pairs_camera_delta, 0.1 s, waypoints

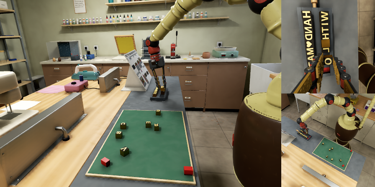R 135 -51 1151, 24 94 26, 95 -16 -28, 23. Base. Camera 400, -4 -95 -32

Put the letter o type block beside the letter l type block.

position x=-1 y=+1 z=-2 rotation rx=-0.1 ry=+0.1 rz=+0.6 grip=-6 | base forward=+0 left=+0 turn_left=+0.0
